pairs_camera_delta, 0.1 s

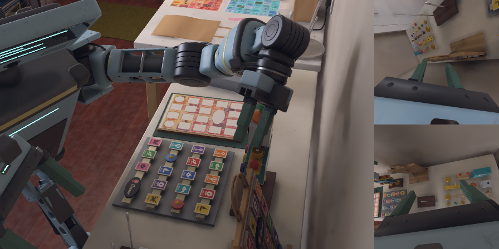R -175 133 639, 65 64 40, -18 65 -74, 110. L 120 27 909, -34 94 2, 68 23 69, 46. Base. Camera 951, -1 -78 -62

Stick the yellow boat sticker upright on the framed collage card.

R: position x=+0 y=+0 z=+0 | L: position x=+0 y=+0 z=+0 | base forward=-1 left=+0 turn_left=+0.1
